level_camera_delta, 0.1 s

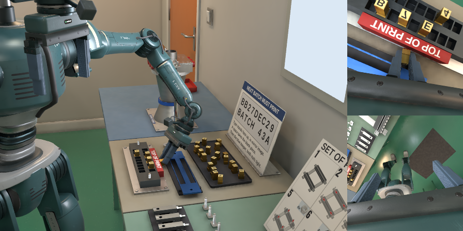R -202 228 736, 0 100 0, -46 0 -89, 110. L -30 726 1355, -51 83 -24, -42 0 91, 15. Base. Camera 749, 0 38 93, 100 0 0

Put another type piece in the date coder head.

R500500500 L499500501500500500485 B500500500
